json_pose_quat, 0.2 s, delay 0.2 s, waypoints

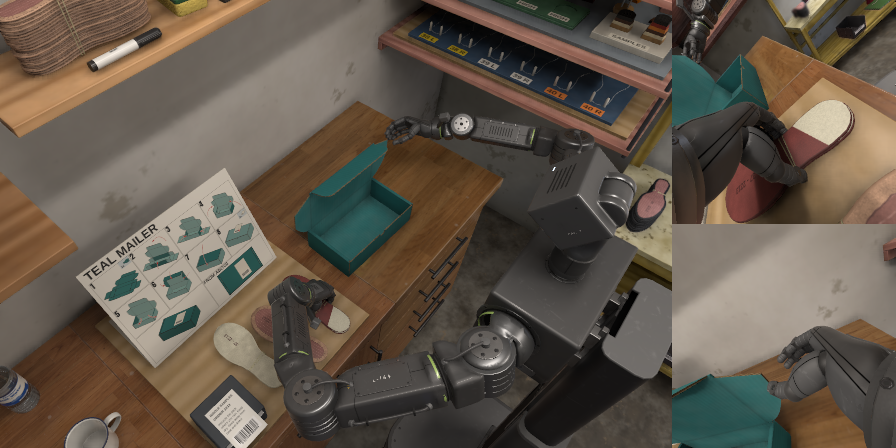R 632 -297 1096, 34 88 -34, 93 -36 0, 28, tips 13 19 104, 17 59 105, 4 59 105, -11 60 102, -23 62 92. L 477 191 934, 0 0 -100, 1 100 0, 50, tips 13 -4 105, 17 -64 105, 3 -68 105, -10 -71 102, -23 -63 91. Base. Camera 60 637 2082, 39 -47 -79, -76 -65 1
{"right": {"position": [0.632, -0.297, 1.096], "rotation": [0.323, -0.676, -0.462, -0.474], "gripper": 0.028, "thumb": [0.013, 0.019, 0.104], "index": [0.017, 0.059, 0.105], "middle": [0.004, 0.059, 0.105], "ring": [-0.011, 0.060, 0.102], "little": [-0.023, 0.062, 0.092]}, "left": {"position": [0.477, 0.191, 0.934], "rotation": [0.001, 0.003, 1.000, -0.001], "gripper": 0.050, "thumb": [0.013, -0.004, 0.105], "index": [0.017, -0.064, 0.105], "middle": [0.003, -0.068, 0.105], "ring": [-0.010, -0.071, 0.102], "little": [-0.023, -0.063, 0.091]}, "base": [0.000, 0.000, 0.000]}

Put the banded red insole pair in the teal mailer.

{"right": {"gripper": 0.027, "thumb": [0.013, 0.019, 0.105], "index": [0.018, 0.059, 0.105]}, "left": {"position": [0.477, 0.191, 0.958], "rotation": [0.001, 0.004, 1.000, 0.000], "gripper": 0.035, "thumb": [0.015, -0.039, 0.099], "index": [0.017, -0.044, 0.100], "middle": [0.004, -0.057, 0.103], "ring": [-0.010, -0.067, 0.102], "little": [-0.023, -0.061, 0.091]}}
